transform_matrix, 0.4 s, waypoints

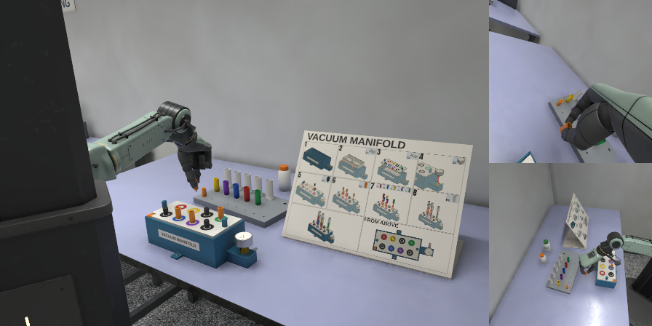R 418 -401 127, 6 -5 -100, 79 -61 8, 1, tips 20 42 149, 21 69 150, 8 54 76, -14 52 67. Base. Camera -722 -107 545, 88 -35 -31, -39 -92 -6
matrix: 0.608 0.791 0.060 0.418 0.794 -0.606 -0.049 -0.401 -0.003 0.077 -0.997 0.127; gripper: 0.001; thumb: 0.020 0.042 0.149; index: 0.021 0.069 0.150; middle: 0.008 0.054 0.076; ring: -0.014 0.052 0.067
base: 0.000 0.000 0.000

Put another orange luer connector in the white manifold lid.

matrix: 0.497 0.865 0.064 0.357 0.868 -0.496 -0.034 -0.348 0.002 0.073 -0.997 0.142; gripper: 0.000; thumb: 0.021 0.057 0.144; index: 0.024 0.054 0.145; middle: 0.008 0.054 0.075
